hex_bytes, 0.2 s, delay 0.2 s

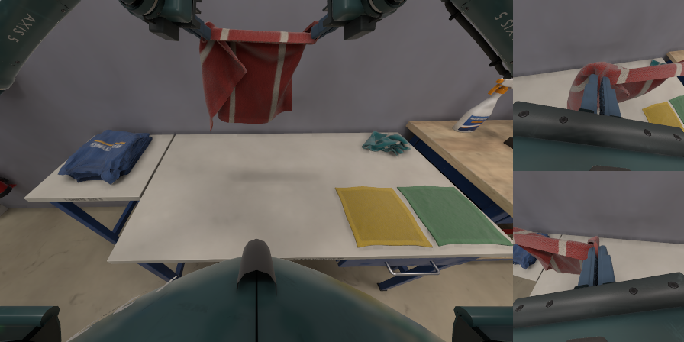R 132 53 462, -35 47 81, 92 1 39, 3. L -115 54 466, 36 47 81, 91 0 -41, 6. Base. Head 0 46. Camera 1433, 0 72 70, 100 0 0

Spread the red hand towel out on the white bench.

800800800800800800FFF800800800800800800F66800800800800800
